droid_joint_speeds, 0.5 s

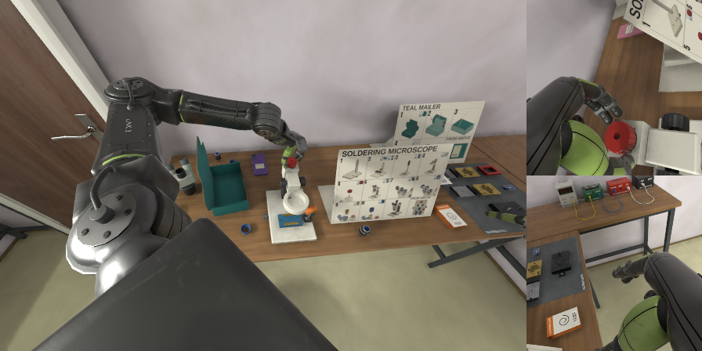R joints 41 24 -25 99 -5 -93 106, 633 -281 272, 66 17 -73, 25 -97 0, 96, tips 15 -11 123, 23 103 125, 7 105 125, -10 40 66, -21 39 59. L joints 98 71 -105 122 58 -57 55, 466 273 236, 1 -1 -100, -99 12 -1, 45, tips 15 -17 124, 24 -77 125, 6 -77 126, -10 -40 66, -21 -39 59. Torso joints 463. Base. Head 43 50. Camera 80 53 668, 48 44 -76, 68 -74 0

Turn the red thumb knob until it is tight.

[0.00, 0.00, 0.00, 0.00, 0.00, 0.00, 0.00, 0.00, 0.000, 0.000, 0.000, 0.000, 0.000, 0.000, 0.000, 0.000, 0.000, 0.000, 0.000, 0.000, 0.000, 0.000, 0.000, -0.24, -0.45, 0.28, 0.01, -0.27, -1.22, 1.66, 0.69, 0.000, -0.015, 0.000, 0.000, 0.016, 0.000, 0.000, 0.016, -0.002, 0.000, 0.000, 0.000, 0.000, 0.000, 0.000, -0.001, 0.000, 0.000, 0.000, 0.00, 0.00]
